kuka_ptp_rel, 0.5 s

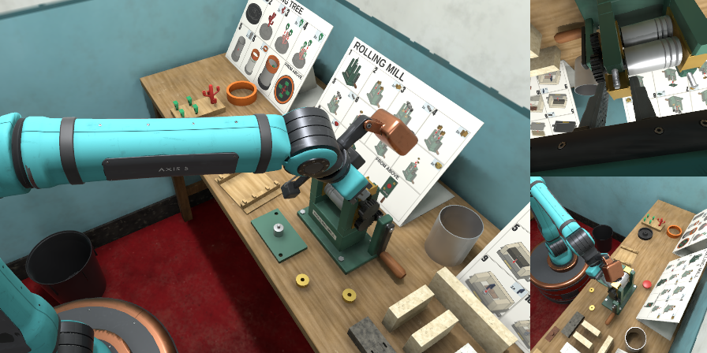R joints 27 -4 103 14 47 -24, 685 -270 218, 59 -9 -80, 16 99 0, 29. Camera 226 -553 800, 43 53 -73, 77 -64 0

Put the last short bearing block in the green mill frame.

PTP_REL {A1 -0.01, A2 0.10, A3 1.61, A4 0.43, A5 -1.66, A6 -0.60}
GRIP(0.0)
